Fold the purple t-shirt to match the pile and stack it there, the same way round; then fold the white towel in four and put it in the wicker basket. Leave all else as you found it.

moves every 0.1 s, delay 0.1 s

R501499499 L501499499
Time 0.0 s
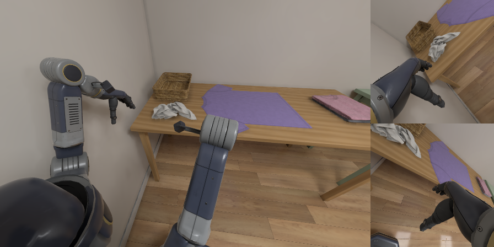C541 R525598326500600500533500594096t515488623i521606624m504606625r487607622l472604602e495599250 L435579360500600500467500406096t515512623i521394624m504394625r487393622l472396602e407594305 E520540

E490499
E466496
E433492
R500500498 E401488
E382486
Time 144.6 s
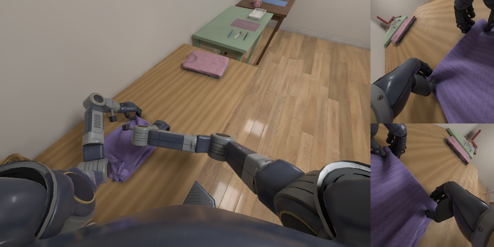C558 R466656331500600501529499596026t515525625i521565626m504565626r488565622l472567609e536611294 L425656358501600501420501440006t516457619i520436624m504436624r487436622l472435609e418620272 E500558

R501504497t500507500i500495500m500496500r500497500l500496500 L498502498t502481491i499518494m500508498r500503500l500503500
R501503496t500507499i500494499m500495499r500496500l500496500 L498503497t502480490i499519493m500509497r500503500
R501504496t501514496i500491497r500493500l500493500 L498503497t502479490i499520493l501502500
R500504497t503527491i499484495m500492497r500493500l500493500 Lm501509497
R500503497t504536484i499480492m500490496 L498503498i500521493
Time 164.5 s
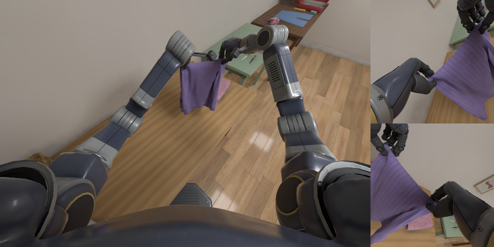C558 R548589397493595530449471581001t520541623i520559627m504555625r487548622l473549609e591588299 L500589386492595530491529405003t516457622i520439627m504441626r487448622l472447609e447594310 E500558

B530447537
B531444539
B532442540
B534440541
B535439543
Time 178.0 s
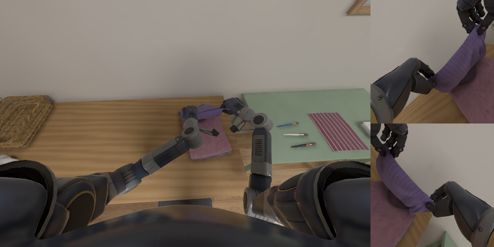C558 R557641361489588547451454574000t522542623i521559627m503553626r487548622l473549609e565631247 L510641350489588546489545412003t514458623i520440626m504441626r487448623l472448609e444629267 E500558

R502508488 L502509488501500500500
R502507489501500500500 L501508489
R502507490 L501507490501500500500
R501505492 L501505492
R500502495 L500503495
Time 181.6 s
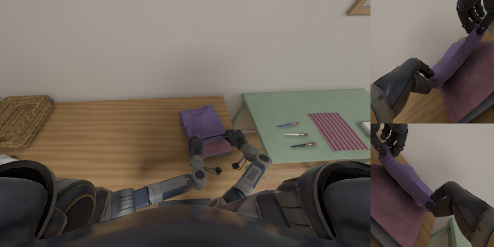C558 R564671333487583555452446570000t522542623i521559627m503553626r487548622l473549609e530628239 L516671321487583554488553416003t514458623i520439626m504441626r487448623l472448609e444632248 E500558

R502513489 L502513489
R502511490 L501512490501500500500
R501510492 L501510491
R501508493501500500500 L501508493
R501506494 L501506494
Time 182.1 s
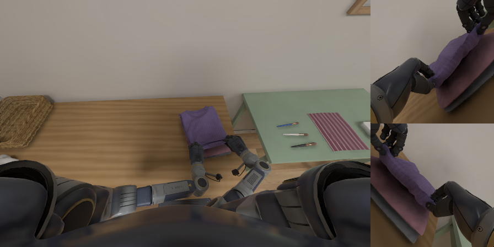C558 R565678327487582556452446569000t522542623i521559627m503553626r487548622l473549609e529628239 L517678316487582556488555417003t514458623i520439626m504441626r487448623l472448609e445632251 E500558

R501504496 L500504496
hold
hold
hold
hold
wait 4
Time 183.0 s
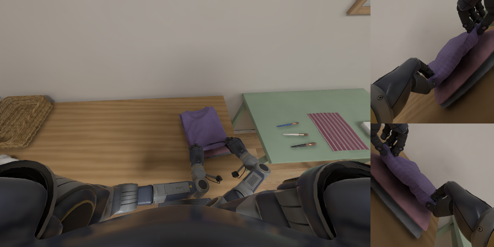C558 R565680326487582556452445569000t522542623i521559627m503553626r487548622l473549609e530628240 L518680315487582556488555417003t514458623i520439626m504441626r487448623l472448609e446632253 E500558

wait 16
R500500497 L500501497501500500500
R501501496500499501500 L501502495502500501500
R502502494501499501500 L501503494502500501500
R502503493503500501500 L502504494502500500500
R502504493 L502505492503500500500
R502504493503500500500 L502504492503500501500
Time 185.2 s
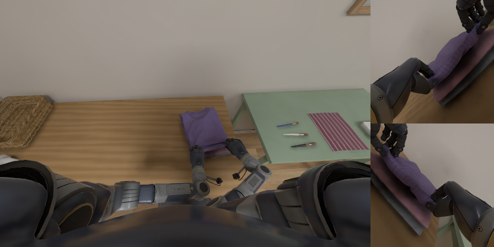C558 R566681324486580558453443567000t522542623i521559627m503553626r487548622l473549609e530628240 L518681313486580558488557419003t514458623i520439626m504441626r487448623l472448609e447631255 E500558

R502504493503500500500 L502504493503500501500i500525490
R502504493503500501500 L502504493
R502503493 L501503494502500500500
R502502495501500500500 L500502495
R501501497 L500501496t506468483r500502499
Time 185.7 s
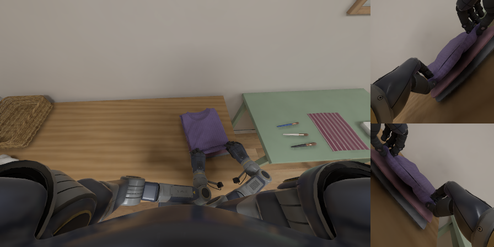C558 R567683321485577562453439564000t522542623i521560627m503553626r487548622l473549609e530628241 L520683310486577562487561422003t513459623i515440626m503441626r487448622l472448609e450631259 E500558

L500501498
hold
Lm501513494
Rt498530484i498472489 L499500499500500500500t506469483i504524490
R501500497t496523489i499478491m501493496r500502500l499502500 L499500497t505476489i504521492m501510496r501499500l500499500
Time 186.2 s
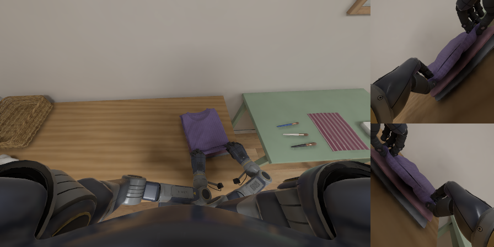C558 R567683321485577562453439564000t523542623i521560627m503553626r487548622l473549609e531628241 L520684309485576563487561422003t513458623i516440626m503442626r487449622l472448609e451631260 E500558

R502500496t494507497i499489495m501500498r500507500l500505500 L499500495t502493497i502509496m501503498r501494500l499494500
R502500496t492494501i499501499m500506500r500513501l499511500 L500500495t499505500i499501498m501499499r500492500l501493500
R503499496i500497498m500504500r500508500l500506500 L499499495t499507501i501501499r500492500l500494500
R503499496t492490501i500501498m500507500r500508499l500507500 L499499495t499509501i500499499m500496500r500493500l500493500
R502499496i500500498r500503499l501505500 L499499495t499508501i500498500m500495500r500495500l500493500
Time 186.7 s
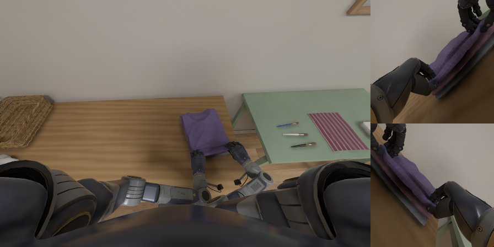C558 R568683319485577562453439564009t516536624i521560626m504559626r487559622l472558609e531628241 L519683307485577563487561422011t515466624i521439626m504440625r487440622l472440609e451631259 E500558

R501499496t496490500i500505498m501508499r500506500l500508500 L499498496t500507500i500496499m500493500r500495500l500494500
R501498497t499494500i500504500m500503500l500506500 L499498496t500503500i500496500m500496500l500496500
R502498496t502496500i500506501m500504500r500506500l500506500 L499499496t500502500i500496500m500497500r500496500l500496500
R502499496t503497500i500506501m500504500r500506500l500506500 L499499496t500503500i500496500m500497500r500495500l500495500
R501499496l500505500 L499498495t500503500i500496500m500497500l500495500
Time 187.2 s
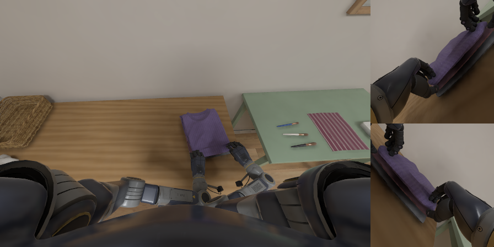C558 R570683317485577562453439564026t514526624i521567625m504567625r487567622l472568609e531628241 L519683306485577563487561422025t515473625i521433625m504433625r487433622l472431609e450631258 E500558

R501498496t501497500i500503500m500503500r500503500l500504500 L499498495t500503500i500497500m500497500r500497500
R502494497i500502500m500502500r500502500l500503500 L497495496t500503500i500497500m500497500r500497500l500497500e497500498
R503490498t500496500i500504500m500504500r500504500l500504500 L496490496t500504500i500497500m500497500r500497500l500497500
R504487498i500503500 L495486496i500497500m500497500r500497500l500497500
R505484497t500496500i500504500m500504500r500504500l500503500 L494485495t500503500i500497500m500497500r500497500l501497500
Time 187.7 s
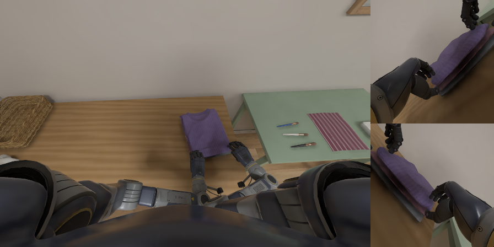C558 R571680316485577562453439564036t515521624i521572625m504573625r487573622l472575609e531628241 L518680304485577563487561422036t515478625i521428625m504428625r487427622l472425609e448631256 E500558

R505482497t500497500i500503500m500503500l500503500 L494483494t500504500i500496500m500496500r500496500l501496500
R506481498t500496500i500504500m500503500r500504500l500504500 L494480494l500497500
R507479497t500496500i500504500m500504500r501504500l500504500e499500504 L493478494t501505500i500495500m500496500r500495500l500496500
R508476497t500496500l500503500 L492477493i500497500r500497500
R508475497t500494500i500505500m500506500r500505500l500505500 L491477494t500506500i500494500m500494500r500494500l500494500
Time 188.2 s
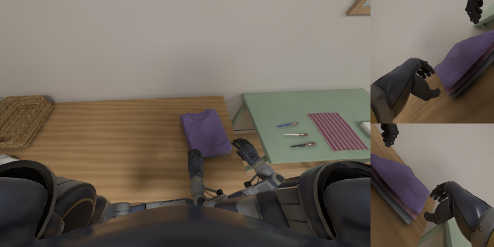C558 R575670315485577562453439564048t515516624i521578625m504578625r488579622l472581609e530628242 L515670301485577562487561422047t515484625i521422625m504422625r487421622l472420609e442631237 E500558

R508476497m500504500 L493484496
R505484498 L497493498
L499499499
hold
hold
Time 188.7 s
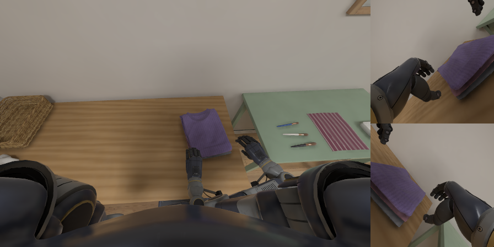C558 R578661315485577562453439564057t515511624i521582625m504583625r487583622l472585609e531629243 L512664300485577563487561422057t515489625i521417625m504417625r487417622l472414609e440630228 E500558

hold
hold
L500500499
L501500500
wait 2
L499500499
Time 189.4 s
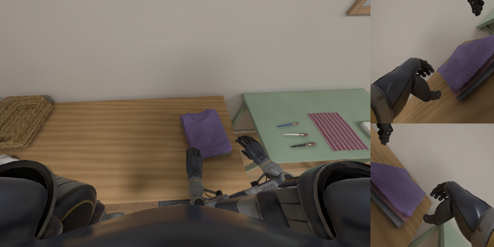C558 R578662315485577562453439564057t515511624i521582625m504583625r487583622l472585609e531629242 L513664300485576563487561422057t515489625i521417625m504417625r487417622l472414609e440630229 E500558

hold
R499498501499501500500 L495498502499500500500
R498495505497502500500 L486495507497501500500
R496492508496502500500 L477491511496502499500
R495490509495503500500 L471489514495502499500
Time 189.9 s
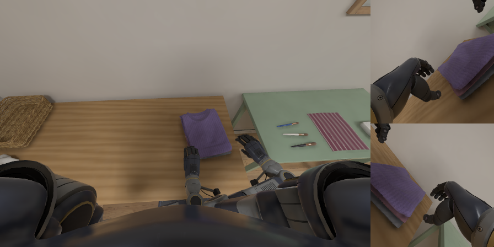C558 R577660316486579560454441567057t515511624i521582625m504583625r487583622l472585609e530628242 L509663302486579560486559420057t515489625i521417625m504417625r487417622l472414609e439628225 E500558

R495489510494503499500 L468489516494502499500
R495488511494503499500 L466488518494502499500
R495487513493504499500 L464486520494502499500
R495487514493504499500 L461485522493502499500
R494487514493504499500 L459485522492503499500
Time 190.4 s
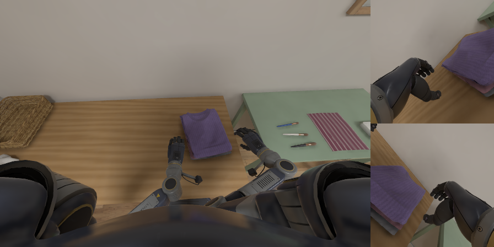C558 R575654323490586550458451576057t515511624i521582625m504583625r487583622l472585609e529628240 L491657312490586551484549414057t515489625i521417625m504417625r487417622l472414609e434621210 E500558

R495486514492505500500 L459485522492503499500
R495486514492505500500 L460485522493502499500
R494486514493504499500 L460485522493502499500
R494486514493504499500 L460485522492503499500
R495486514493505499500 L460485522492503499500
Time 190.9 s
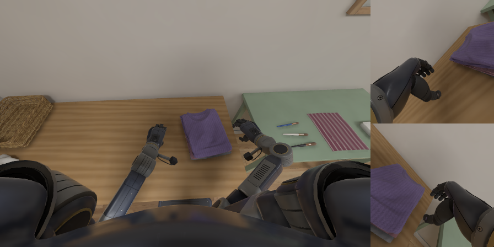C558 R572647330495593538464463586057t515511624i521582625m504583625r487583622l472585609e534629238 L468649324494592538480536409057t515489625i521417625m504417625r487417622l472414609e433621210 E500558

R495487514493505499500 L461485522492503499500
R495488513493504500500 L463486520493502499500
R496488512493503500500 L465487519493502499500
R496489510494503500500 L468488517494502499500
R496490510494503500500 L471489515494502499500
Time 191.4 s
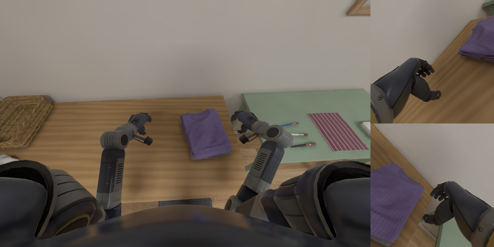C558 R570641337499597524471476593057t515511624i521582625m504583625r487583622l472585609e549632240 L448642335498597524476523406057t515489625i521417625m504417625r487417622l472414609e441629226 E500558

R496491508495503500500 L474490513495502499500
R497493506496502500500 L480492510496501500500
L490496504
L497498500500500500500
hold
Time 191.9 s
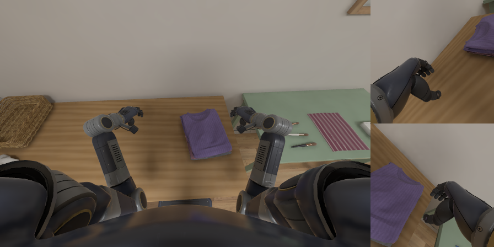C558 R568638340499599517474483595057t515511624i521582625m504583625r487583622l472585609e560632244 L438638340500598517474517405057t515489625i521417625m504417625r487417622l472414609e453632246 E500558

hold
L500500499
B500503501
B501509503
B501514505
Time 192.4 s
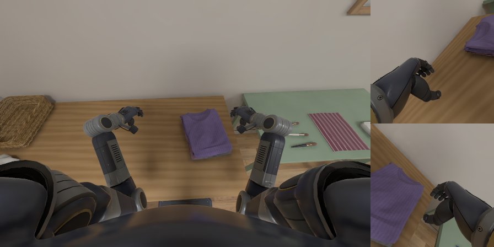C558 R568638340499598517474483595057t515511624i521582625m504583625r487583622l472585609e560632244 L438638340500598518474517405057t515489625i521417625m504417625r487417622l472414609e453632247 E500558

B500519506
B500524508
B501529510
R499499499 B501534511
B501538512
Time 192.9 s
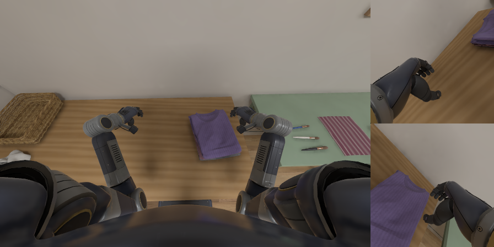C558 R568638340499598518474483595057t515511624i521582625m504583625r487583622l472585609e561632244 L438638340500598518474517405057t515489625i521417625m504417625r487417622l472414609e455632247 E500558

B501542514
B501546515
B501551516
B501554517
B501557519
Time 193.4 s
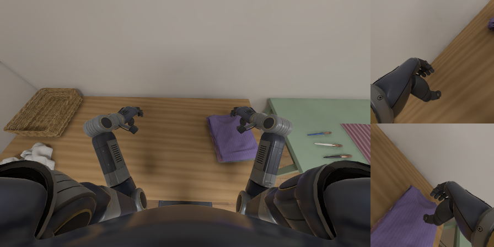C558 R568638340499598517474483595057t515511624i521582625m504583625r487583622l472585609e563632244 L438638340500598518474517405057t515489625i521417625m504417625r487417622l472414609e456632247 E500558

B501560520
B501563520
B501565521
B501566522
B501568522
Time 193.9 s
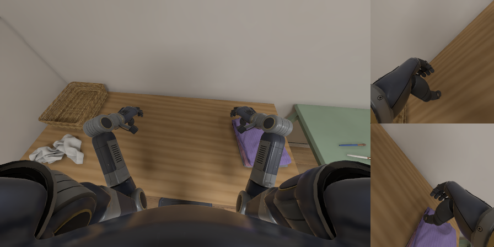C558 R568638340499598517474483595057t515511624i521582625m504583625r487583622l472585609e564632244 L438638340500598518474517405057t515489625i521417625m504417625r487417622l472414609e457632247 E500558

B501570522
B501571523
B501571523
B501571523
B501570523
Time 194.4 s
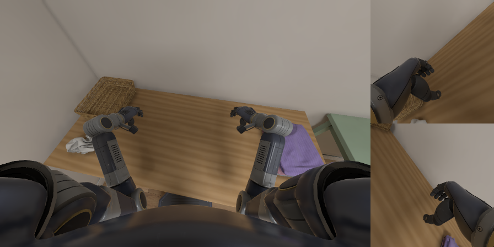C558 R568638340499598517474483595057t515511624i521582625m504583625r487583622l472585609e564632244 L438638340500598518474517405057t515489625i521417625m504417625r487417622l472414609e458632247 E500558

B501570523
B501569523
B501567522
B501565521
B501564520
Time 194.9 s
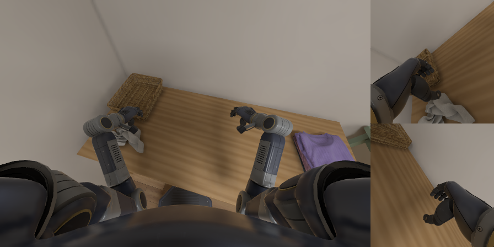C558 R569638340500598517474483595057t515511624i521582625m504583625r487583622l472585609e564632244 L438638340500598518474517405057t515489625i521417625m504417625r487417622l472414609e458632247 E500558

B501562520
B501558519
B501555518
B501552517
B501548516
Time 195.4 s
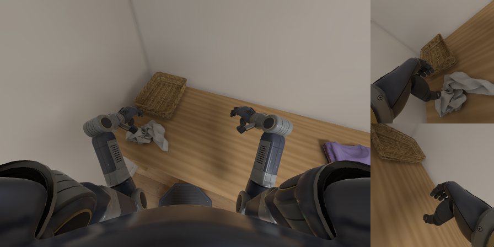C558 R569638340500598517474483595057t515511624i521582625m504583625r487583622l472585609e564632244 L438638340500598518474517405057t515489625i521417625m504417625r487417622l472414609e457632247 E500558

B501544514
B501540513
B501536512
B500531510
B500526508
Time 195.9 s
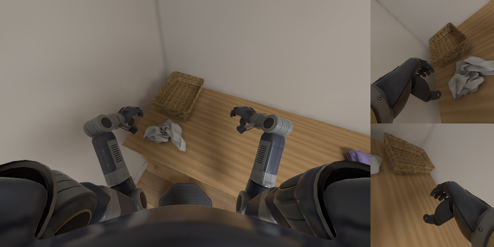C558 R569638340500598517474483595057t515511624i521582625m504583625r487583622l472585609e563632244 L438638340500598518474517405057t515489625i521417625m504417625r487417622l472414609e456632247 E500558

B501521507
B501517506
B500512504
B500506502
hold
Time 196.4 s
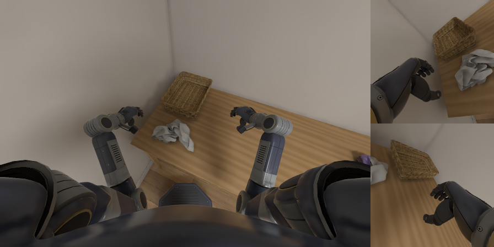C558 R569638340500598517474483595057t515511624i521582625m504583625r487583622l472585609e561632244 L439638340500598518474517405057t515489625i521417625m504417625r487417622l472414609e455632247 E500558

hold
hold
hold
hold
R488504496500499500500
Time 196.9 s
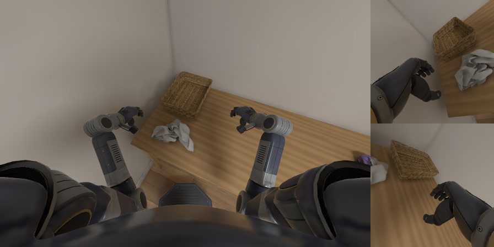C558 R568638340499598517474483595057t515511624i521582625m504583625r487583622l472585609e560632245 L438638340500598518474517405057t515489625i521417625m504417625r487417622l472414609e453632247 E500558

R477509493499498500500t500501500
R470512491498497500500
R469513490498497499500t500502500i500499500r500499500l500499500
R467515490499496499500t500501500m500499500
R465517490498496500500m500500501l500499500
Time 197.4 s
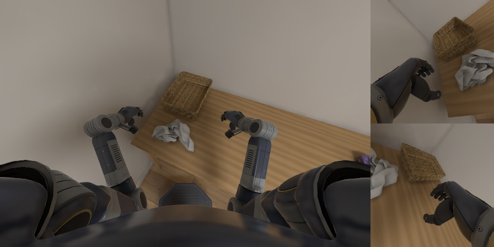C558 R555644337499599515470486594056t515512624i521582625m504583625r487583622l472585609e551632240 L438638340500598518474517405057t515489625i521417625m504417625r487417622l472414609e454632247 E500558

R464518490498496500500t500505500i500498500m500499500r500499500
R464520490498496500500t500501500m500498500r500498500l500499500
R465521490498495500500t500504500i500498500r500499500e482494486
R466522491498495500500t500499500i500499500m499500500r500499500l500498500e485494487
R467523491498495500500m500499500r500499500e489495489
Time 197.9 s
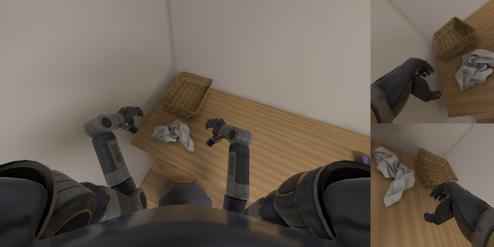C558 R536655332498599511462489592050t515515624i521580625m504581625r487581622l472583609e540629231 L438638340500598518474517405057t515489625i521417625m504417625r487417622l472414609e454632247 E500558

R468525492497495500500t500500501r500498500e493497491
R472525493497495500500t500505500i500497500
R475525494498495500500t500501500i500498500m500498500l500499500
R478524495498495500500t500504499i500497500
R480524496498495499500t500499500i500499500m499500500r500499500l500499500
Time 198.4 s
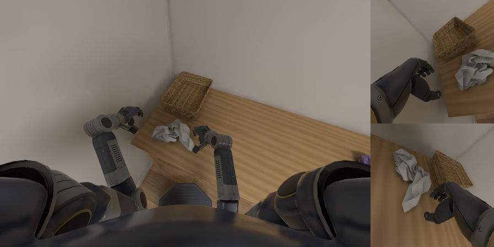C558 R519669328498600506453494588047t515517625i521578625m504579625r487579622l472581609e536628227 L438638340500598518474517405057t515489625i521417625m504417625r487417622l472414609e454632247 E500558

R484524497498496499500m500499500
R486523498499497500500t500499500m500498500r500499500l500499500
R489522498500497501500r500499500
R491521498500497501500t500501500m501500500r500499500l500499500e501501502
R493520499m500499500r500499500
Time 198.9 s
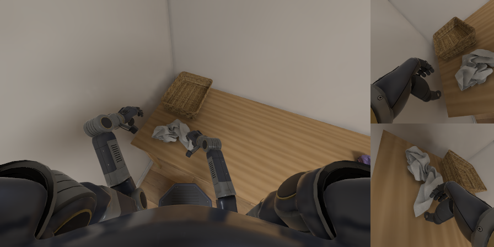C558 R511682327498600503447497585045t515517624i521577625m504577625r487578622l472580609e540629228 L438638340500598518474517405057t515489625i521417625m504417625r487417622l472414609e454632247 E500558

R494518499500499500500i500499500r500499500l501499500
R495516499501498500500
R497514499
R499508499500499500500
hold
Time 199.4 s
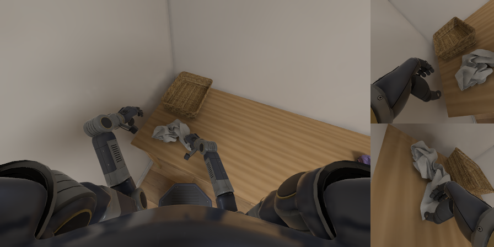C558 R509691327498600503445497583043t515518624i521576625m504576625r487577622l473579609e541629230 L438638340500598518474517405057t515489625i521417625m504417625r487417622l472414609e454632247 E500558

R500500499
hold
hold
R501505501
R502510503
R503508503
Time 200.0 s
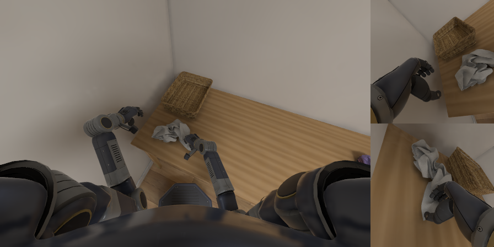C558 R508693327498600503444497583043t515518624i521576625m504576625r487577622l473579609e543630231 L438638340500598518474517405057t515489625i521417625m504417625r487417622l472414609e454632247 E500558

R502504501
R501504499i500501500
R501503499m500502501
R501502499
Rm500501501r500497500l500496500
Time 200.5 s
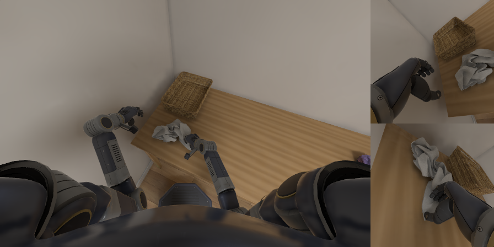C558 R509694329498600503444496583043t515517624i521576625m504575625r487577622l473579609e545630233 L438638341500598518474517405057t515489625i521417625m504417625r487417622l472414609e454632247 E500558

Rt500508499i500496500m500499500r500494500l500493500
Rt501515497i500493499m500497499r500494500
Rt501519496i500490498m500495499
Rt501517496i500491498m500494499r500497500l500497500
Rt501510498i500493499m500494500r500496500l500497500
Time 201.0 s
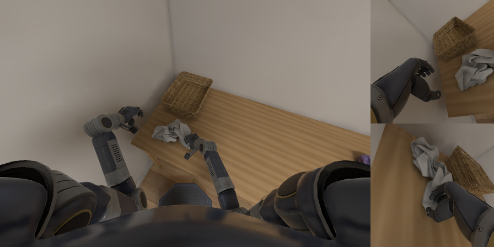C558 R509694328498600503444496583021t516534621i521567624m504572624r487570622l473572609e545630233 L438638340500598518474517405057t515489625i521417625m504417625r487417622l472414609e454632247 E500558

R501502498t500502500i500497500r500495500l500496500
Rt499496502i500500501r500496500l500496500
Rt499494502m500498501r500496500l500496500
R501503498t499494502i500502501r500497500l500497500
Rt500495502l500498500
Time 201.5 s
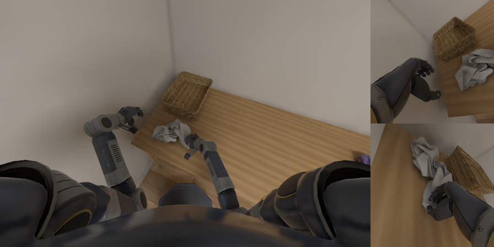C558 R509694329498600503444496583016t516535622i521563624m504567624r488564622l473566609e545630233 L438638340500598518474517405057t515489625i521417625m504417625r487417622l472414609e454632247 E500558

Rt500496501l500498500
Ri500502501r500499500
Rt500496501m500500501r500501500l500501500
Ri500502501m500502501r500504500l500504500
R501502497t500495501m500499501r500505500l500505500
Rt500498501i500500501m500498501r500501500l500501500
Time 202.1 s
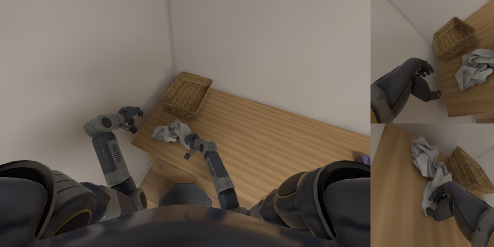C558 R509694329498600504444496583021t515531623i521565625m504567624r488565622l472567609e545630233 L438638340500598518474517405057t515489625i521417625m504417625r487417622l472414609e454632247 E500558

R501503498t500503500i500498500m500500501r500496500l500497500
Rt501512497i500494498m500498499l500496500
Rt501519494i500490497m500495499r500496500l500496500
Rt501517494i499491497m500495499
Rt502518493i499490497m500494499
